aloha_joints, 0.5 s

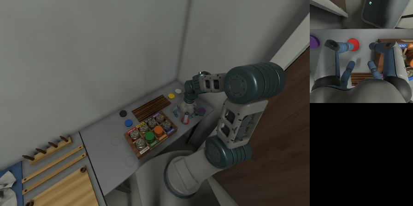R joints 84 -81 10 130 -1 40 -66, 370 -176 93, -1 1 -100, 45 89 1, 65, tips 0 -43 157, 42 0 157, 0 42 158, -42 0 157. Torso joints 539. Base. Camera 13 139 756, 61 -20 -77, -31 -95 0
[1.462, -1.411, 0.183, 2.265, -0.016, 0.700, -1.149, 0.41, 0.000, -0.043, 0.157, 0.042, 0.000, 0.157, 0.000, 0.042, 0.158, -0.042, 0.000, 0.157, 0.539, 0.000, 0.000, 0.000]

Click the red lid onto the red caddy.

[1.546, -1.407, 0.378, 2.191, -0.002, 0.572, -1.246, 0.41, 0.000, -0.042, 0.157, 0.042, 0.000, 0.157, 0.000, 0.042, 0.157, -0.042, 0.000, 0.157, 0.539, 0.000, 0.000, 0.000]
